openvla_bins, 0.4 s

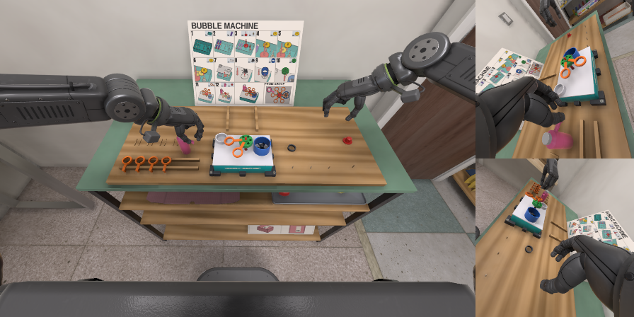R 288 -126 533, -1 58 82, -93 -30 21, 46, tips 13 10 104, 20 69 105, 5 69 106, -8 34 56, -18 34 49. L -127 -57 524, 3 55 83, -82 50 -30, 13, tips 12 -26 105, 20 -52 106, 6 -52 106, -8 -34 55, -18 -33 50. Base. Head 0 54. Camera 523, 0 -58 -82

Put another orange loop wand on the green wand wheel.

128 128 128 128 128 128 146 128 128 128 128 128 128 128 128 128 128 128 128 128 128 128 98 141 137 128 163 176 41 128 128 128 128 128 128 128 128 128 128 128 128 128 128 128 128 128 128 128 128
